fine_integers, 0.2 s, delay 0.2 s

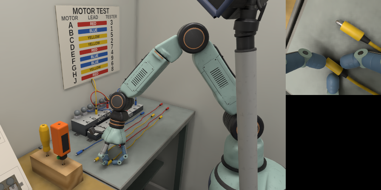R 376 299 4, 0 35 -94, 0 -94 -35, 23, tips 0 -20 132, 17 9 132, -18 9 132. Base. Camera -106 853 587, 48 -79 -37, -85 -53 3
37590,29858,356,-27893,-7,23,2329,0,-1989,13242,1690,910,13212,-1757,923,13224,0,0,0

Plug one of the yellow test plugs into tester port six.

37590,29869,261,-27889,-17,12,1526,0,-2046,13269,1035,624,13198,-1099,626,13203,-6,0,0
